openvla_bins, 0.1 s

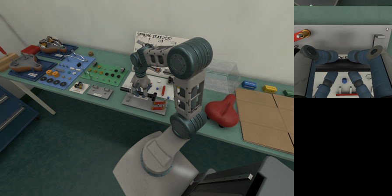R -36 -32 781, -1 61 79, -46 -70 54, 36, tips 0 -26 156, 26 0 157, 0 29 157, -28 0 157. Camera 1465, 0 -61 -79

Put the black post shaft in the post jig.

127 132 124 128 128 128 33 128 128 128 128 128 128 128 128 128 128 128 128
